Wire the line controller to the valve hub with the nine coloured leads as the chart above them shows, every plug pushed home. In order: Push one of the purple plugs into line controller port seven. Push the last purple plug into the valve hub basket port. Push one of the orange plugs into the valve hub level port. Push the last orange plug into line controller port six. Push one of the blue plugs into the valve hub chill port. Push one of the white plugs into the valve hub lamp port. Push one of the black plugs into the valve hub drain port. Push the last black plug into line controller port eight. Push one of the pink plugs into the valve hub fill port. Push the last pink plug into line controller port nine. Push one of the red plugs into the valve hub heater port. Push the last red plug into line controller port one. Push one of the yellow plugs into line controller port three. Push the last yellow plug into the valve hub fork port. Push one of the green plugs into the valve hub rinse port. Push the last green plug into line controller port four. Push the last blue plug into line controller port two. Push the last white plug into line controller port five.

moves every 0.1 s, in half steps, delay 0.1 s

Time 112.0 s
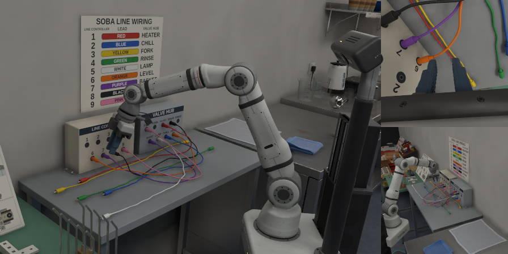C519 R433644592465594493553513416023e540564576

R432544437504460501500
R442552451503462503500
R460554473503466503500
R477546490503472503500
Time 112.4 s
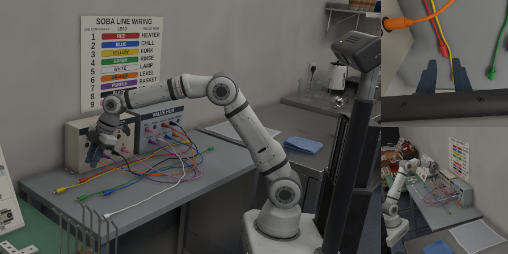C519 R420654580468594487574516435023e527573575

R491526498502484501500
R498508501500494500500
hold
hold
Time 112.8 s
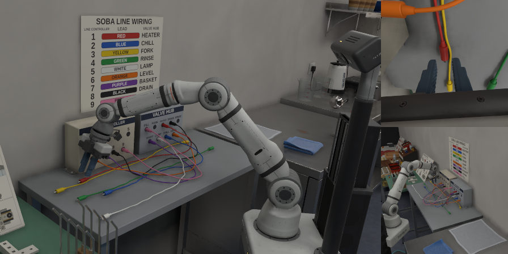C519 R418659579469594484580517443023e524575575

R501508502
R499516502
R499524504
R497524503
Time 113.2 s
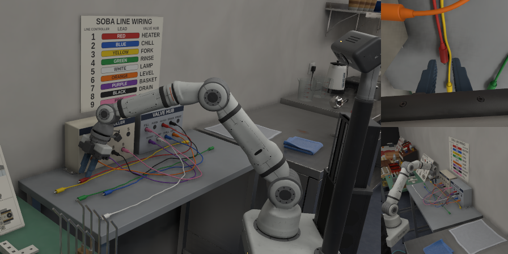C519 R418662580469594484580517443023e524576576

R499518502
R498510501501498502500
R500504500
R500502500500500500500
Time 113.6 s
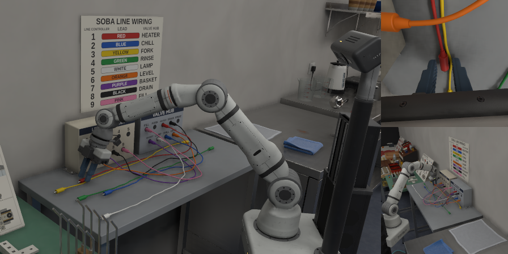C519 R417665580468594484581518443023e523577576

hold
R500500500500500500477
hold
hold
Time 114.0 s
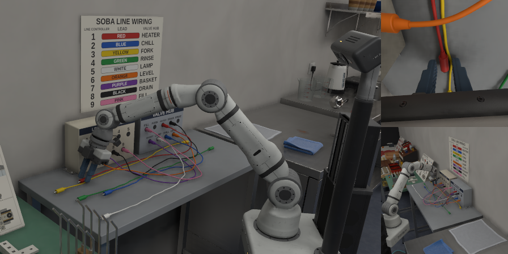C519 R417665580469594484581518443019e523577576

hold
hold
hold
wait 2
R502488499499512498500
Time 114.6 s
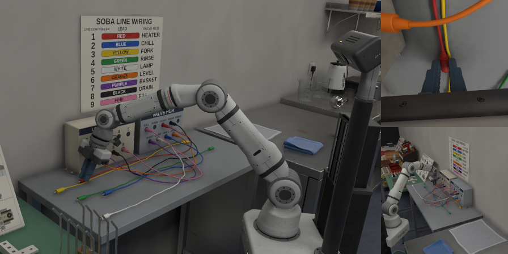C519 R417665580468594484580518443012e523577576

R506478498498524499500
R509466496498532499500
R511462495497538497500
R514460496497540497500
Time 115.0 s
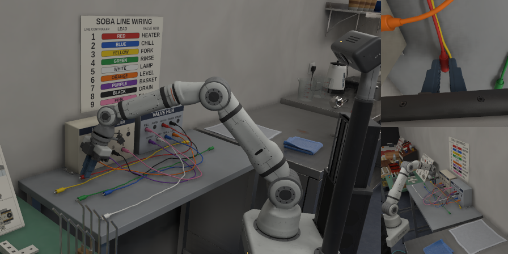C519 R419659580467594490567515427012e526574574

R517460495497540497500
R522460496497540497500
R524462496497540497500
R526464495496540499500
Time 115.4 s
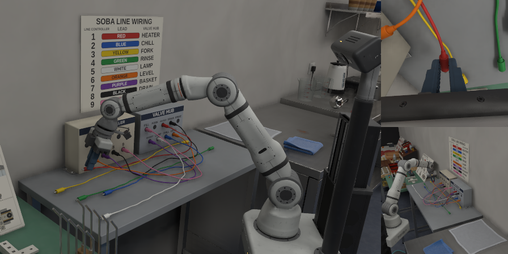C519 R423651579467595497543512411012e532569571

R526464495496540499500
R528464497496540499500
R531468500496540499500
R533468502496538499500
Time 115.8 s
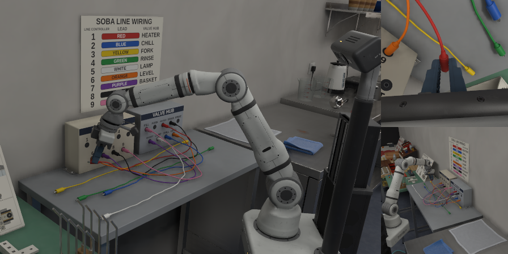C519 R430643578468595505512509401012e538565569

R532472504496538499500
R528474511496540499500
R522478519496540499500
R504486530496540501500
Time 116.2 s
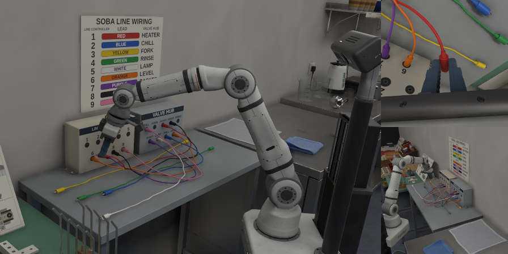C519 R435638580470595510487506401012e543562568

R484496535496540501500
R474504536496540501500
R471506532496540501500
R471504530497540503500
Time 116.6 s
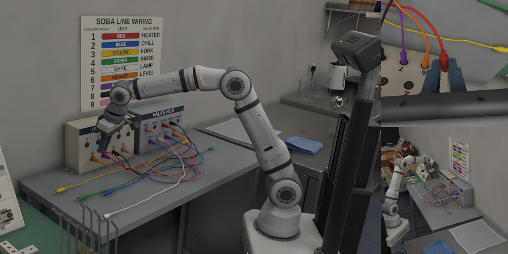C519 R430639587473595515459503409012e538565570

R472504526497540503500
R476504521497536503500
R483502515499528502500
R492500508499516502500
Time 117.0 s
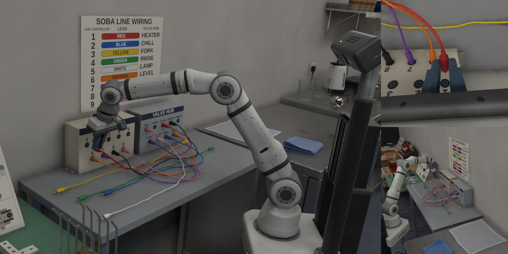C519 R425639592476595520437500422012e532569571

hold
R500500500
hold
hold
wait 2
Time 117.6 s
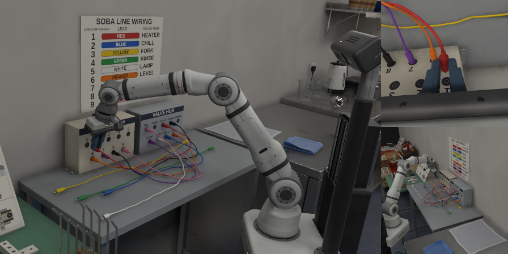C519 R425640592476595520435500424012e531570571

R491498506
R481498515
R478500518
R480500518
R481498515
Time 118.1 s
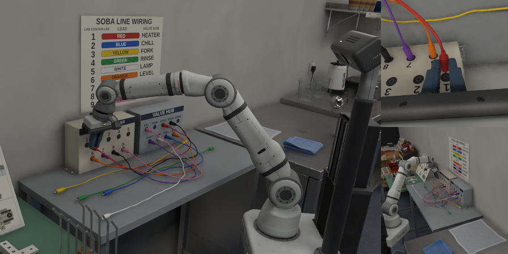C519 R421640595476595520435500424012e527573573

R482498517
R483500515
R482500517
R481500515
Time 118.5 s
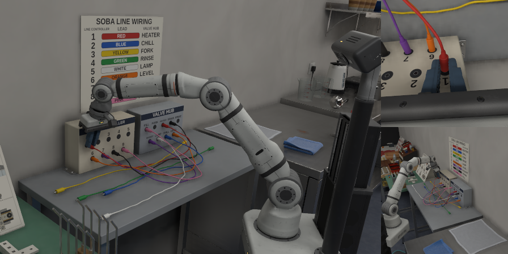C519 R419639597477595519435500424012e524576574

hold
R491500506
R495500503
R497500503
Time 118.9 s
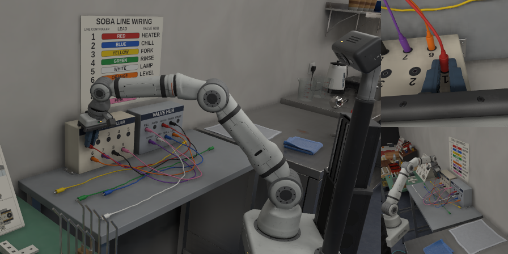C519 R418639598477595519435500424012e524576574

hold
hold
R497500503502500501511
R498500501
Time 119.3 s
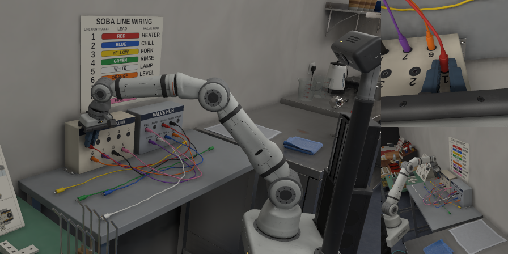C519 R418639598477595520435500424012e524576574

hold
R501498498
R505488495
R508478490
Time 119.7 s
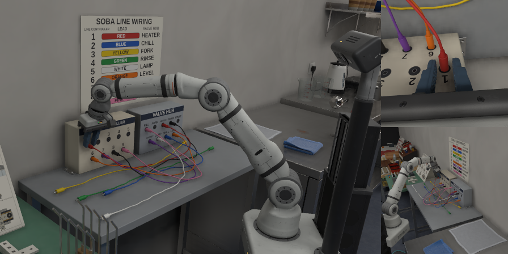C519 R418639598476595521435500424023e525575574

R508472481500490500500
R505470472501478502500
R501478463501468502500
R497490457501464502500
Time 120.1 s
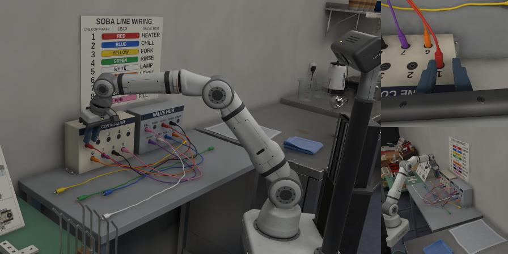C519 R419633592473595517446500416023e528572572

R492502454501462502500
R492508454501460502500
R490512455501460502500
R487516458501460502500
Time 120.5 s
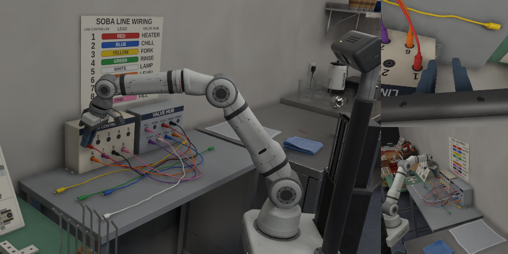C519 R417635582467594508476500403023e529571570

R485520458501462502500
R485520458501462502500
R484520461501460504500
R482522463501460504500
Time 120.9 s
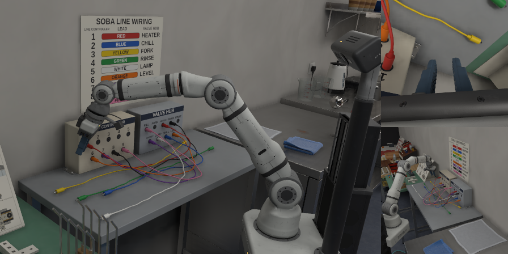C519 R414639574465594500500500400023e528572569

R482522463499462502500
R480522464499462502500
R478524464499460502500
R479526466499460502500
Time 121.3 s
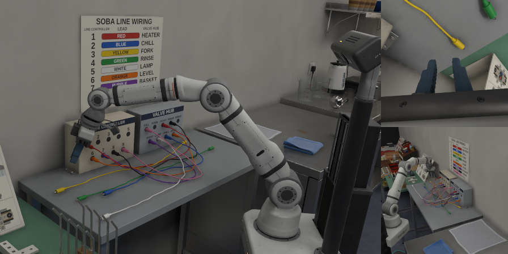C519 R410644567464593490528500404023e523576568

R477528469499462502500
R478530473499462502500
R479534474499460502500
R480538478499460502500
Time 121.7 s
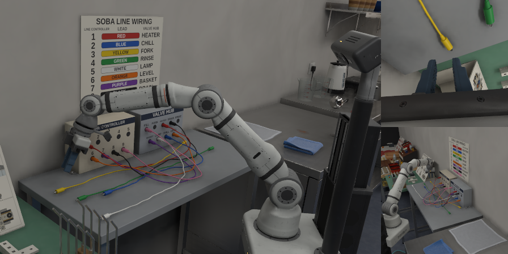C519 R405651560468592478557500418023e517582569

R486538485499462502500
R491538490499462502500
R495532495499466502500
R498524499498472501500
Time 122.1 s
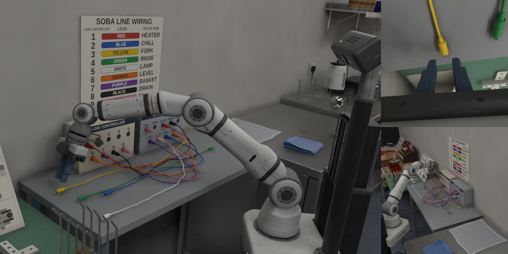C519 R403658558473592470575500434023e511590570

R500512500500484500500
hold
hold
hold
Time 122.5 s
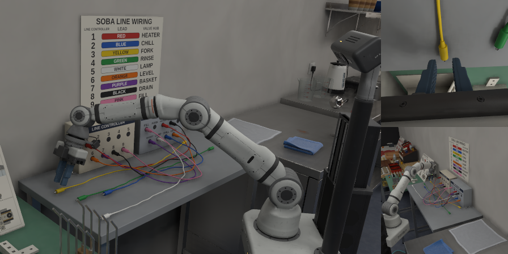C519 R403660558475592468579500439023e510592571

R501512502
R501524502500498500500
R501530502
R500528500
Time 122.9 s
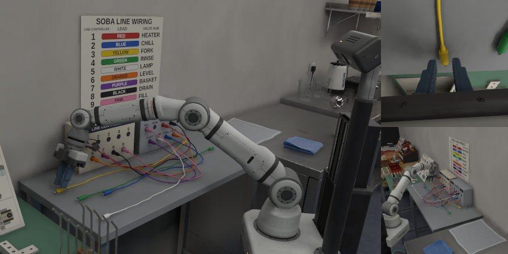C519 R403664558476592468580500440023e509593571

R502518499
R502510499
hold
R500500500
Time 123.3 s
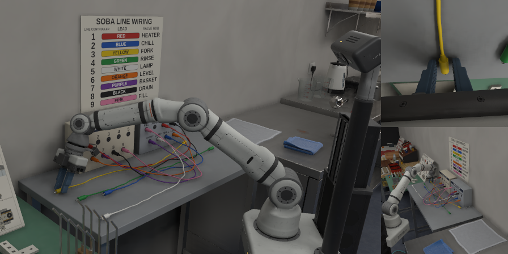C519 R403667558476591468580500440023e509593571

R500500500500500500477
hold
hold
hold
hold
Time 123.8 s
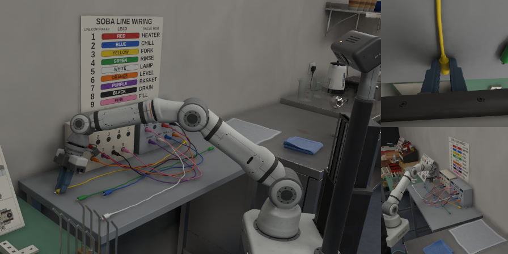C519 R403667558476592468580500440012e509593571

hold
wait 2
R502478501500512500500
R502452501498522501500
R509428504500532500500
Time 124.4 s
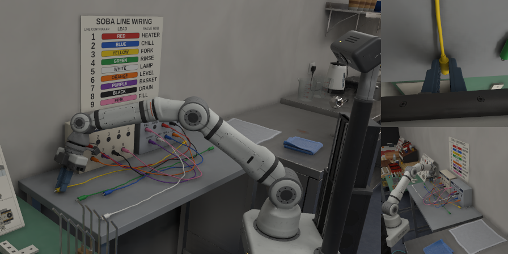C519 R403662558473591469575500434012e511590570

R516422506500536500500
R527416509500538500500
R537416515500540500500
R547424523500540500500
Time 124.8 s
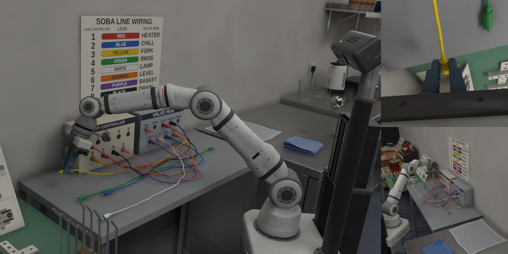C519 R408645560466591478554500416012e521578569

R557434527500540500500
R562442533500538500500
R568450538501538498500
R569460544501540498500
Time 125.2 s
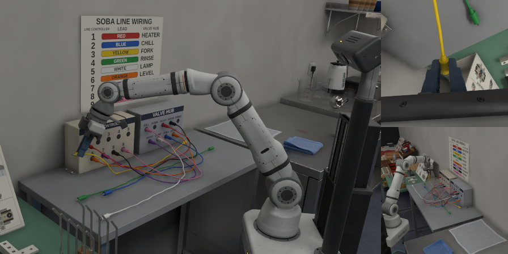C519 R421633567461591488528500404012e536566568

R570466548499540498500
R568474555500538500500
R568484561500538500500
R565492566500540500500
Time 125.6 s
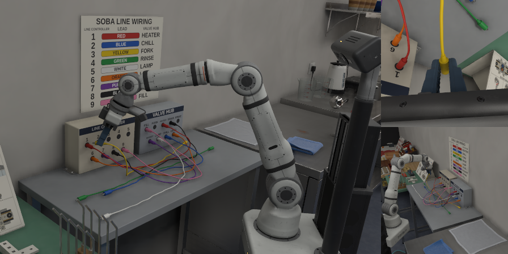C519 R435627578459591500500500400012e551558569

R559500569499540498500
R554508573501540498500
R546516575501538498500
R530526575500538500500
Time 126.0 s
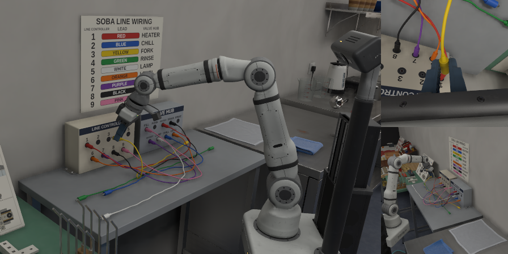C519 R448629595462592512469500405012e559555571

R508538577500540500500
R483546569502540499500
R468546558502538499500
R465536542500534500500
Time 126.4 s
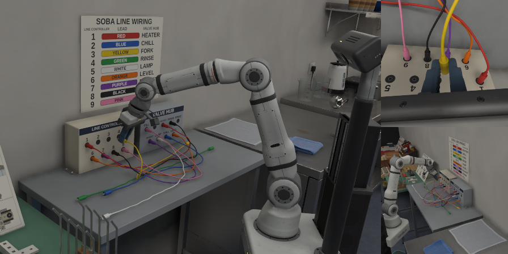C519 R445637608466592522446500416012e552558574

R473526530500528500500
R485512514500516500500
R495504503501506502500
hold
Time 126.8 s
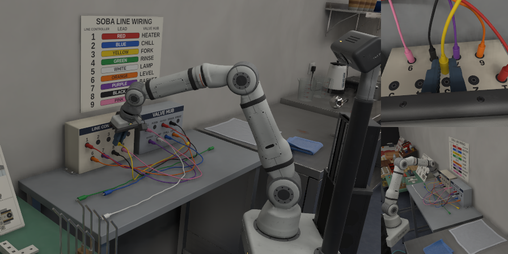C519 R441641612469592526435500424012e546560576

hold
R491498506
R483498515
R480500520
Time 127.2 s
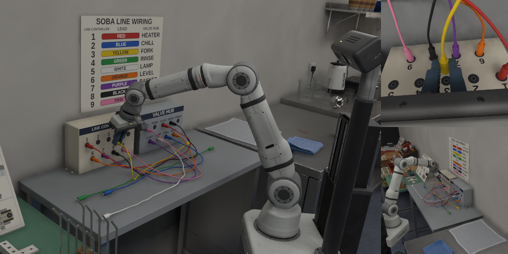C519 R439641613469591526435500424012e545561576

R482500517
R481498515
R481500515
R482500517
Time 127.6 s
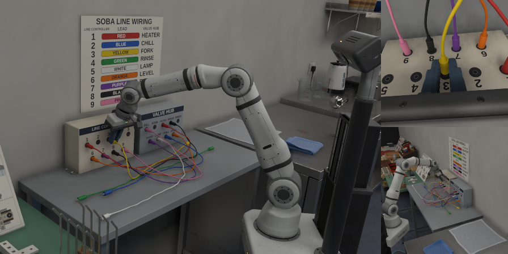C519 R436641616470592526435500424012e541564578

R482500517
R481500515
hold
R493500506
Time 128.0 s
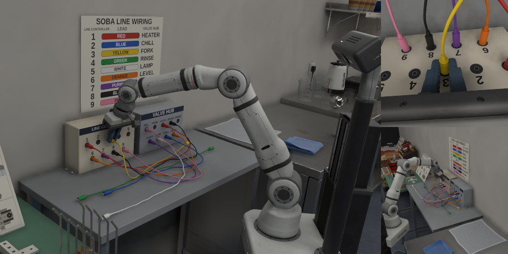C519 R434641617471592525435500424012e539565579

R497500503
hold
hold
R499500502502500501511
R498500501
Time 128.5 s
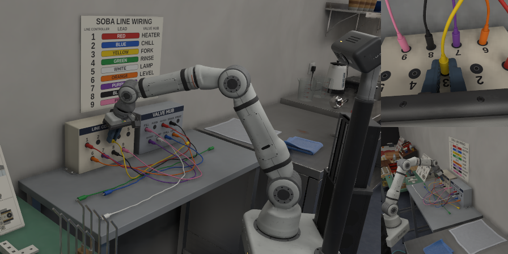C519 R434641617470592526435500424012e540564579

R500500500
R502496499
R515480496
R533460491500502500500
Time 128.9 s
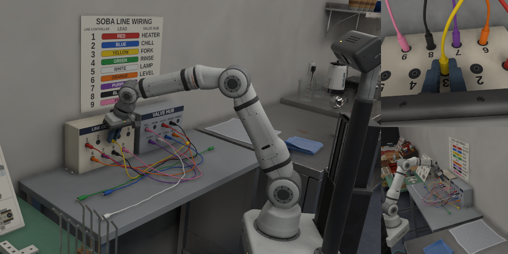C519 R435641617469591526435500424017e542563578

R559452495495508495500
R577456503489516490500
R590466512486524485500
R598474518483530482500
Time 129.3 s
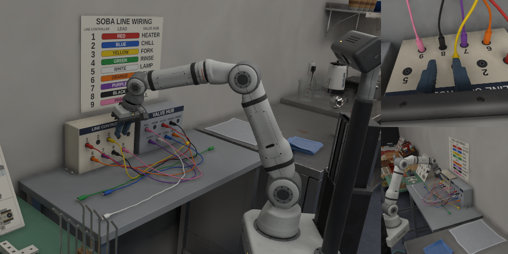C519 R447631617475594524430499429023e552558577

R599484524479530483500
R600488528479530485500
R601490532478530485500
R598492536478532485500
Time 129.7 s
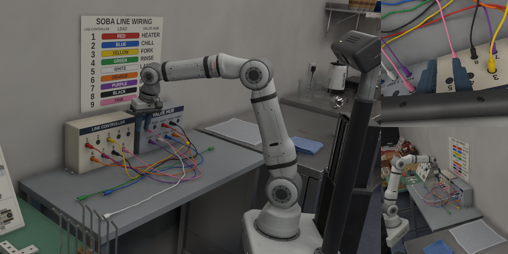C519 R468628622490598515416499446023e560555578

R596496543476532486500
R593498546476530488500
R588498553477530490500
R586498560477530491500
